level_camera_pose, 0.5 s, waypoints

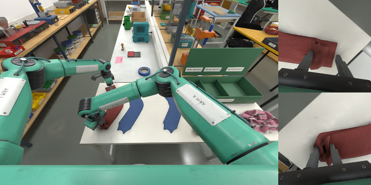R -228 618 276, 3 100 6, 45 -6 89, 29. L -228 612 589, 1 100 0, -44 0 90, 60. Base. Head 0 49. Camera 632, 0 75 66, 100 0 0
R443654319503600506545494589029 L443653397501600500456500590060 B500500500 E500500

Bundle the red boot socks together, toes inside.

R444655321502600505545495589019
